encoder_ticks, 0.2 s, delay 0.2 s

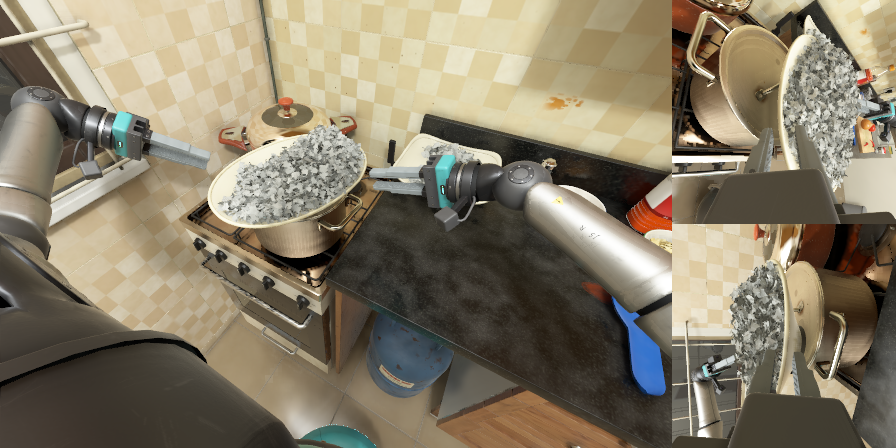R joints 62 17 -73 73 -63 39 -154, 473 172 165, 6 93 -36, 2 -36 -93, 18. L joints -2 60 39 61 104 -99 -12, 341 501 176, 57 -63 -53, 7 -60 79, 23. Torso joints 367. Camera 78 39 494, 58 33 -75, 50 -87 0
2751,2239,1223,2882,1335,2497,292,18,2026,2731,2494,2740,3236,920,1910,23,367

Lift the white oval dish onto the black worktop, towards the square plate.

2741,2187,1216,2833,1323,2477,281,18,2049,2690,2444,2781,3217,965,1920,23,367
